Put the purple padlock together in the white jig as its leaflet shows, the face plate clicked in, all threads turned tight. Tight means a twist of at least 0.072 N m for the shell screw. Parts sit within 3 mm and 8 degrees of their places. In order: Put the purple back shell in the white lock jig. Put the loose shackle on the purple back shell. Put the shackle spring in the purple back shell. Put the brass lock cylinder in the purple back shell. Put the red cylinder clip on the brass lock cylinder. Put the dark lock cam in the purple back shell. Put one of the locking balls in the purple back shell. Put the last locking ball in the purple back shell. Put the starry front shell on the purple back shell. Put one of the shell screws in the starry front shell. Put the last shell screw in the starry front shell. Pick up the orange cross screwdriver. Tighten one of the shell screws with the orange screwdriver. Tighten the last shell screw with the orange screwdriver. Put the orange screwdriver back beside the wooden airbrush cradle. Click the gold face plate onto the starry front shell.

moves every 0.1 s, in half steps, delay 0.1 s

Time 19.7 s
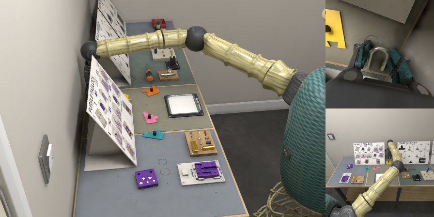C535 R420731614500600500401500488054e539670634

R508428490
R513400487502502501500e507464498
R519380487500506500500
R528378492500514500500
R555388499501528498500
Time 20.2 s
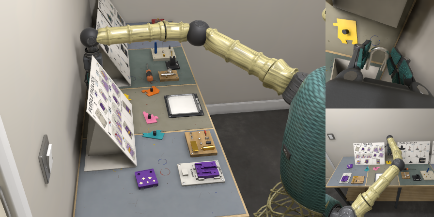C535 R423711612500600500400500490054e541662634

R586406501501540498500e561462553
R609430495500550500500e577478573
R619454482498554499500e581488575
R617478456499554497500e569496560
R611492431499550496500
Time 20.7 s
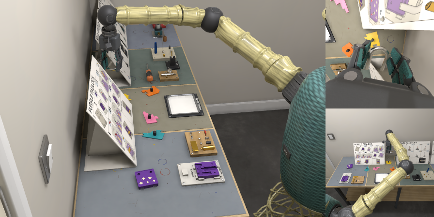C535 R449689609498600500406498534054e562652652

R597504409499546496500
R586508397497542497500
R576514390499538497500e504492499
R569516386499536497500e491490489
R564520382499536497500e487484483
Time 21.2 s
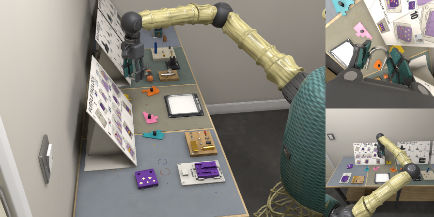C535 R471690585499600500424499565054e567650655

R562518379498534499500e481478475
R562520381498532499500e476476469
R562520381498534499500e472472462
R562522381498534499500e470468457
R562522381498534499500e466466449
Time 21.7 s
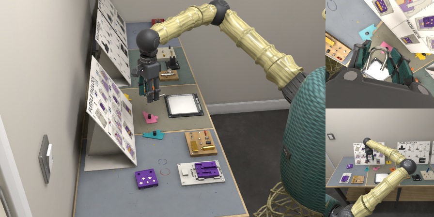C535 R487695554499600500450499586054e562644647

R562524381499534497500e462464441
R562526381499532497500e460464435
R562528381498526499500e458466428
R561528383498522499500e458466421
R561532383498518499500e456470414
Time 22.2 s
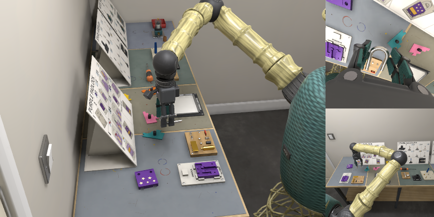C535 R505703519499600501479499598054e549631626

R559536384498514499500e456474408
R555542390498510499500e457480406
R550546398e458490409
R541550419e461500424
R529550444e470508444
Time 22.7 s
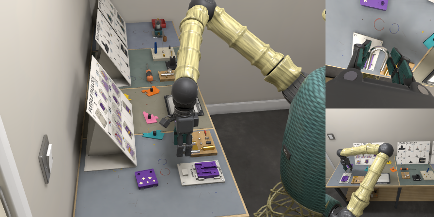C535 R519714490499600501489499599054e538627602

R516542470
R509530486
R504514495
hold
hold
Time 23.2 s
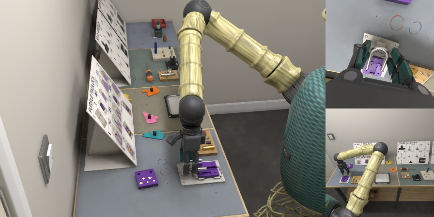C535 R522722484499600500488500599054e535628597

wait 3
R500500500
hold
hold
R502510501
R502522501
R503524499499500502500e492510498
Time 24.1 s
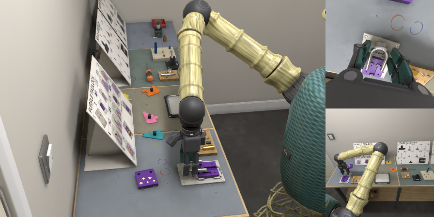C535 R522724484499600500488500599054e534629597

R503518499e492510498
R502508501
hold
hold
hold
R501500498502500501510
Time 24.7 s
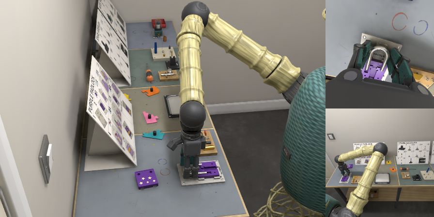C535 R522727484498600500488500599054e533630597

hold
R500500500500500500500
hold
hold
hold
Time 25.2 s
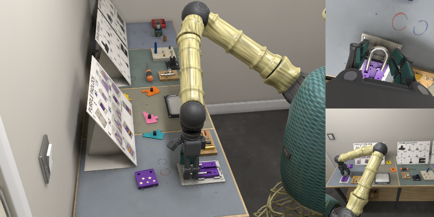C535 R522727484498600500488500599064e533630596

R500482500
R496462507499498502500
R481438525498494514500e533474540
R467424544495488530500e550470565
R459432554491484539500e558474580
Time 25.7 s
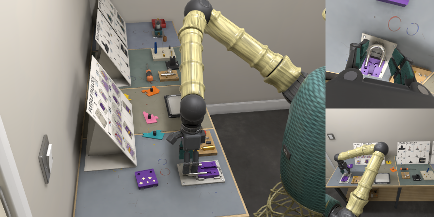C535 R520720486493600499486500599064e537626600

R462452553491484539460e552488578
R468474540496490526460
R479490527499496510460
R490498511499500502469
hold
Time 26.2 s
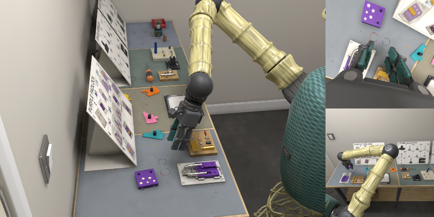C535 R511708498468594492476500597028e549624617

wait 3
R500500500
hold
hold
B496500497
B484500487
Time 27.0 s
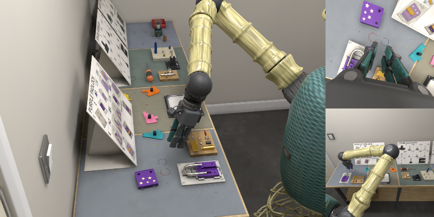C535 R511708499468594492476500597022e550624618

B469501473
R508494502 B457502460
B452502456
R502500501 B452502458
B459502465
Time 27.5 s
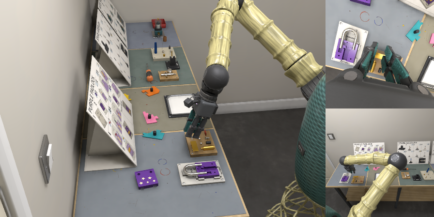C535 R529708515468594495486500599022e579624630

B472501477
hold
R491506495
hold
R503498499
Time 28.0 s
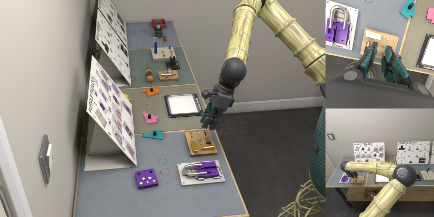C535 R542709525467595498493500600022e600624636

hold
hold
hold
hold
R500496500
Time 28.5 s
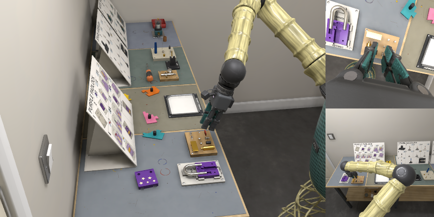C535 R543708525467594498493500600022e600624636

R500484500
R499472504499498502500
R492474518499496510500
R486488531498494518500
R489516526499494515500e513522532
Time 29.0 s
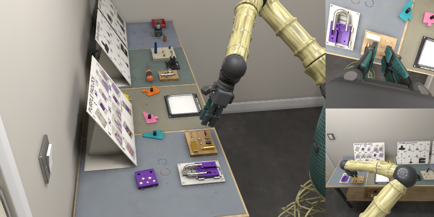C535 R542704527464593497492500600022e603623638

R496544513500496506500
R497560503
R500560500
R503550499e480520498
R501534498e484518499
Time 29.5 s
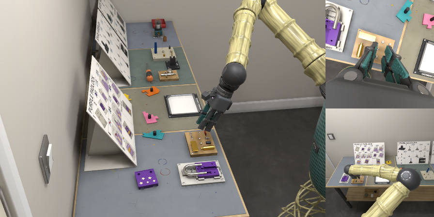C535 R540715531458591495489500599022e602628641

R501518498
hold
hold
R500500500
hold
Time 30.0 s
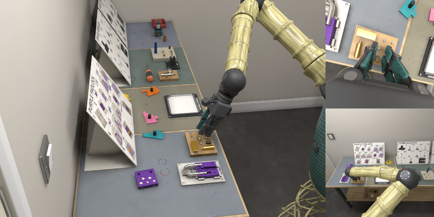C535 R540720531458591495489500599022e600630641

hold
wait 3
R500510500499500502494
R500524500
R498530499
R498526499
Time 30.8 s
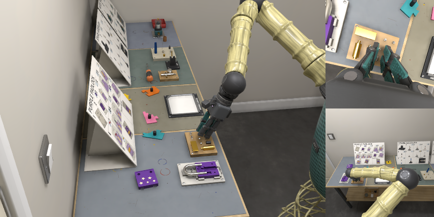C535 R540723531458590495489500599016e599631641

R501516498
hold
hold
R500504500500500500492
hold
hold
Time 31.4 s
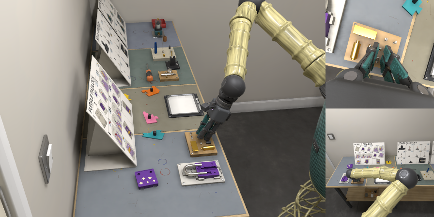C535 R540726531457590495489500599011e598632641

hold
hold
R500502500500500500496
hold
hold
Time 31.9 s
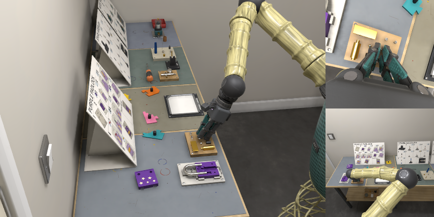C535 R540726531457590495489500599010e598632641

R500484500e505500504
R499464497
R499450485
R498450466
R497468432e470470444
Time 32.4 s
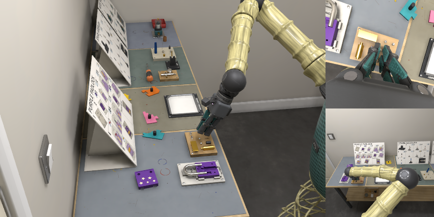C535 R540717527457590495489500599010e599628638

R496488402e444474413
R495500385e436474393
R495500381e440476388
R495500379e445482385
R494500382e452488388
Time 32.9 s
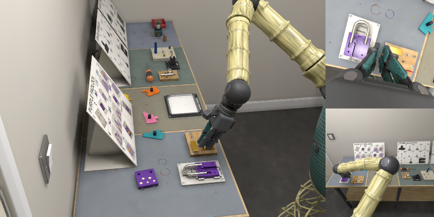C535 R538715501458591496489499599010e586622616

R497502400e463494406
R497504423e472500430
R498514460
R499524485
R501518498
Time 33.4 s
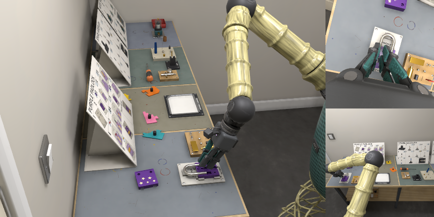C535 R537717480458590495489500599010e577620593

hold
hold
hold
R498508499
R497514501
R497516501
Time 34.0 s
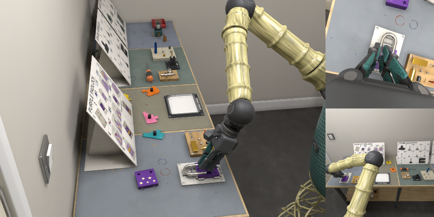C535 R537720480458590495489500599010e575622592

R498514499
R498510499
R498504499e495508503
R498502499
hold
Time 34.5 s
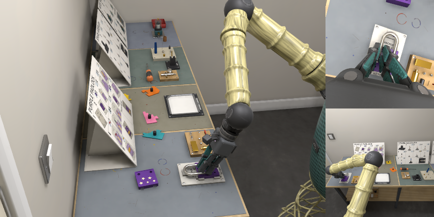C535 R536723480457590495489500599010e574623592

R500502500
hold
hold
hold
R501500498500500500510
R501500498500500500506
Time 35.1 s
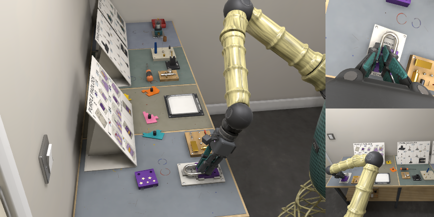C535 R536723480457590495489500599010e574623592

hold
hold
hold
hold
R500484500
R501468504
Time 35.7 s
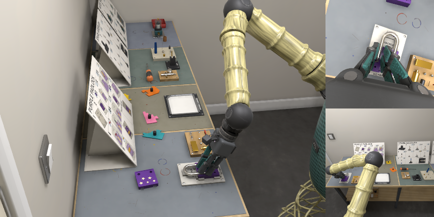C535 R536723480457590495489500599016e574623592

R502462520
R504464539500500500513e523490545
R507478570e529500573
R510494594e537506592
R513500603e543510600
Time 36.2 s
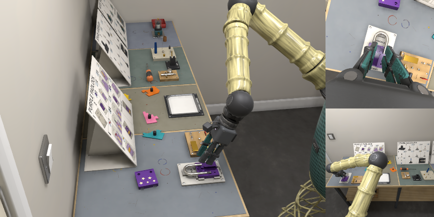C535 R537715489457590495489500599028e580620602

R512500600e546512599
R510506587e541516583
R507514568e530516562
R505520537e513514532
R503524511e496512505
